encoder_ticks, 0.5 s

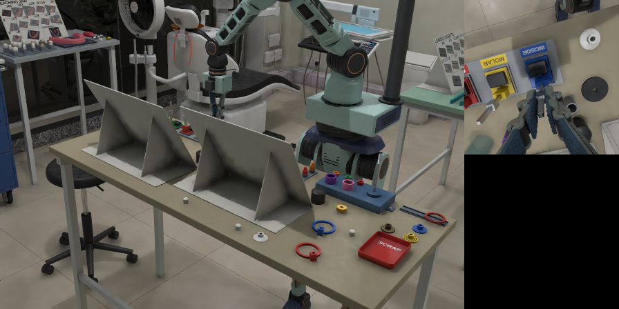R joints 24 40 -42 112 39 43 -89, 271 -380 968, 0 1 -100, 1 100 1, 12. Torso joints 454. Base. Camera 1665 850 1676, -70 -58 -41, -65 76 3
2325,2504,1571,3327,2496,2538,1032,12,454,0,0,2048

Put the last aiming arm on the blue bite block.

2334,2535,1585,3327,2532,2516,1006,0,454,0,0,2048
